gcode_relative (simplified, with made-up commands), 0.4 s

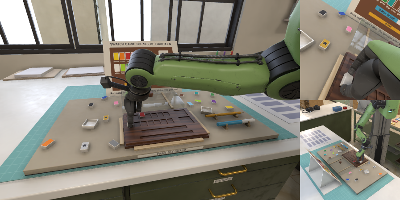R 395 -390 54, 5 10 -99, 44 -90 -6, 14, tips 17 27 124, 15 67 125, 7 45 63, -10 43 56. Camera 213 -10 337, 26 -86 -44, -96 -29 1

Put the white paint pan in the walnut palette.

G91 G1 X-0.4 Y0.0 Z-0.1 A0.0 B0.0 C0.0 S18.8
M100 (thumb) -0.1 -13.3 2.0
M100 (index) -2.4 11.7 1.9
